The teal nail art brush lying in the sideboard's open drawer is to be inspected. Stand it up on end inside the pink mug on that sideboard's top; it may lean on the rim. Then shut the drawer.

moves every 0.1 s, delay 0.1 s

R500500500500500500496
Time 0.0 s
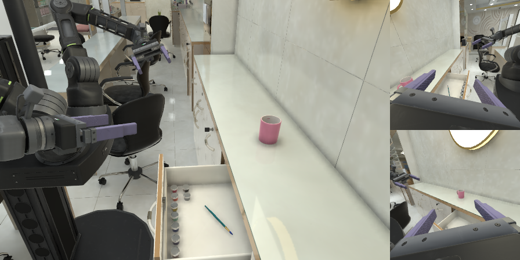C529 R456572390568524569573484434110e342531387 L460572508537527411409528470110e354529568

R506501500500502501500
R515504500500504503487
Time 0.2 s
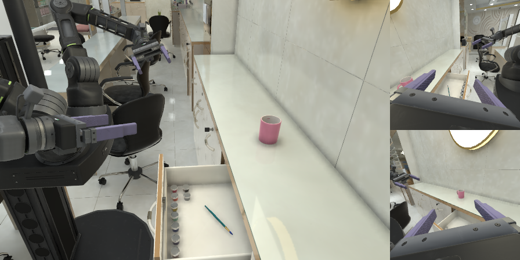C529 R456572390568524569573484434110e342531387 L460572508537527411409528470110e354529568

R527507500500507506500
R538510499500510509490 L501500500
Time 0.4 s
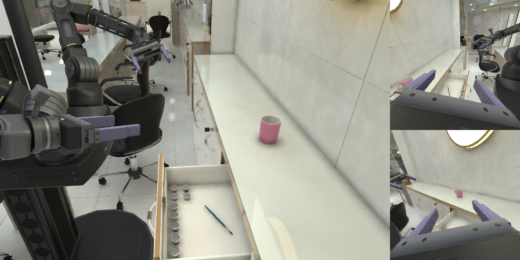C529 R462574390571527565570487430097e345528386 L460572508537527411409528470110e354529568

R545514499499513510500
R548516500499515511491
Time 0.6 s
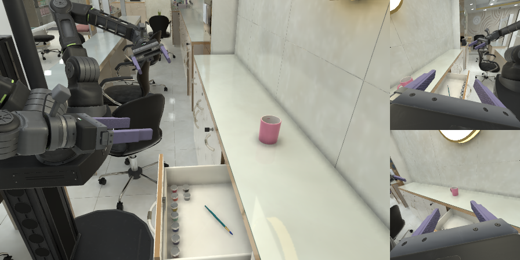C529 R469576390573532561566491425088e348526386 L460572508537527411409528470110e354529568

R547518500499516512500e528483496
R545520501500516512491
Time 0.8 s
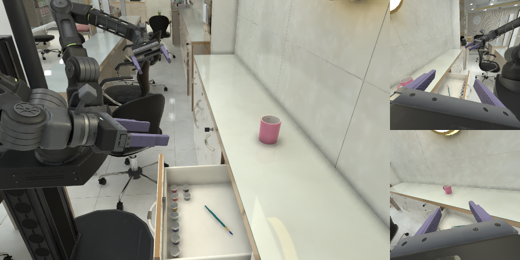C529 R479580390576539552558496419079e354522385 L460572508537527411409528470110e354529568

R543521502500516511500
R540524503499516511493
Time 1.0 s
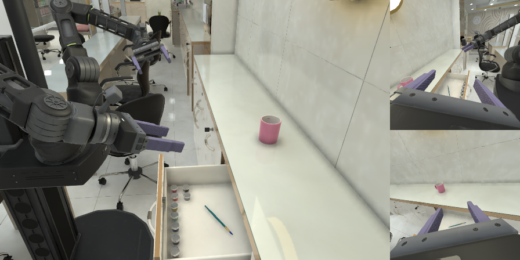C529 R489584390578545544549501413071e361518383 L460572508537527411409528470110e354529568

R536526504499516511500
R532528505499516512494
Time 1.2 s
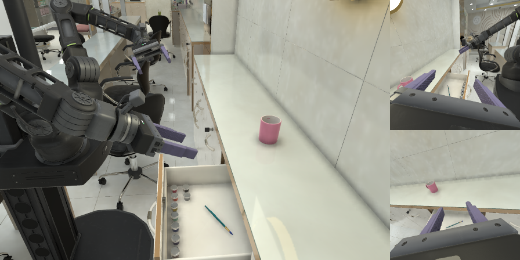C529 R498590391578552535538504408064e370515383 L460572508537527411409528470110e354529568

R529531507499516512500
R526533508499516511495
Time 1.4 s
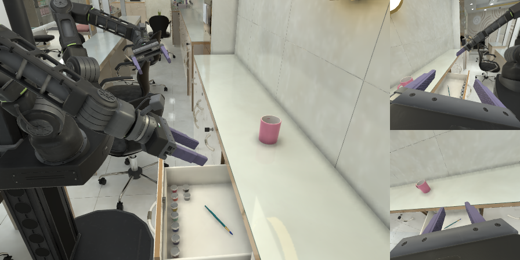C529 R505596392576560526527507404058e379511384 L460572508537527411409528470110e354529568

R519530508499513509500
R511523507499510507500
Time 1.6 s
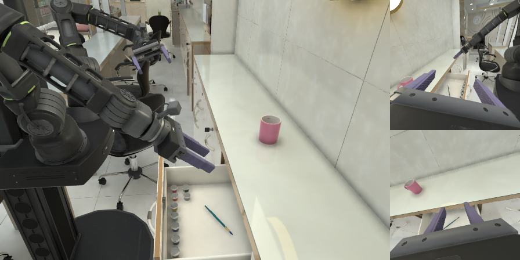C529 R510604394573566517516508402053e390509386 L460572508537527411409528470110e354529568

R506518505499507505500
R505517504500507505500
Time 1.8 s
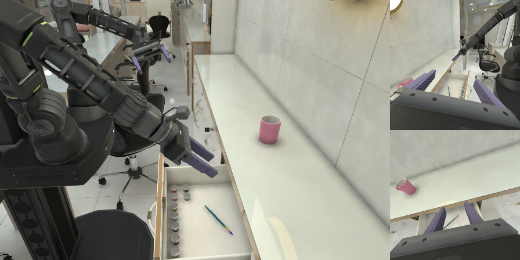C529 R512609396570570511508508401053e399508389 L460572509537527411409528470110e354529568

R506517505500507505496
R504515505500505504500
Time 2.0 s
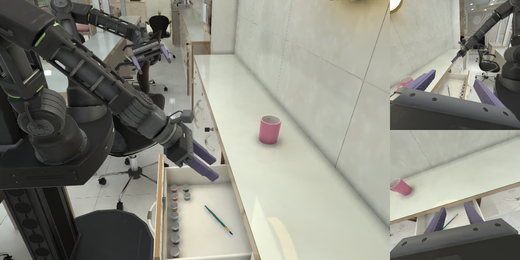C529 R514613397568573508502509400049e404508390 L460572508537527411409528470110e354529568

R502511505500503503500
R501508502500503502500e511499510
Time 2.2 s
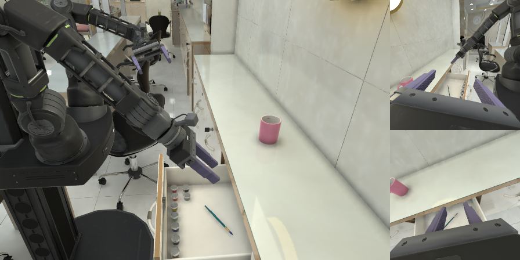C529 R514615398567574507500509400049e405508391 L460572509537527411409528470110e354529568

R501507502500503502500e511498512
R502508503500503502500
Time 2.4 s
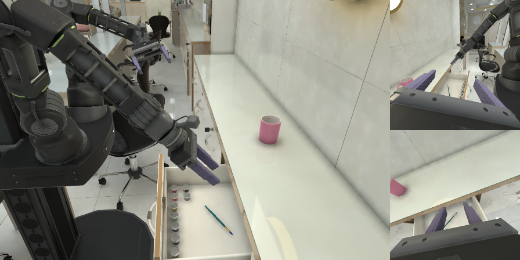C529 R514617398566575506498509400049e407508392 L460572508537527411409528470110e354529568

R502509503499503502500
R501510502500503502500
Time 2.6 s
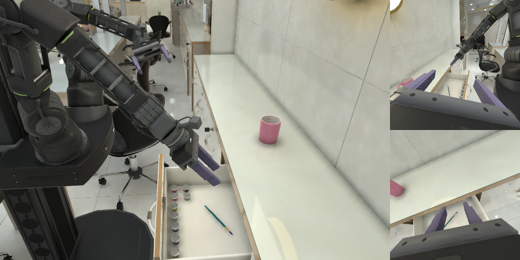C529 R515619399564576504495509400049e410508394 L460572509537527411409528470110e354529568

R501509503500503502500
R501509503500503502500
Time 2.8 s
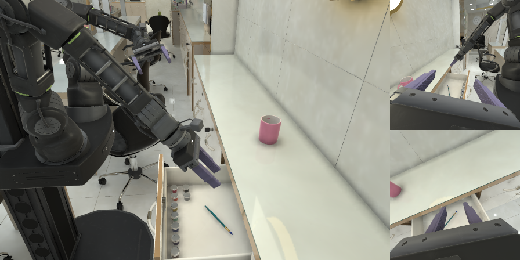C529 R516622400563578502492508401049e414508397 L460572508537527411409528470110e354529568

R502510504500503503497e515500516
R504524507500506506500e529503528
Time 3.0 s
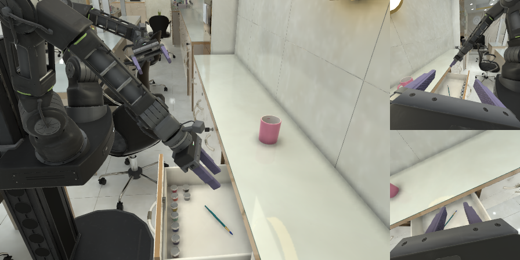C529 R516624400562579501490508401049e415508397 L460572508537527411409528470110e354529568

R507539513499510508495
R508547515499512509500
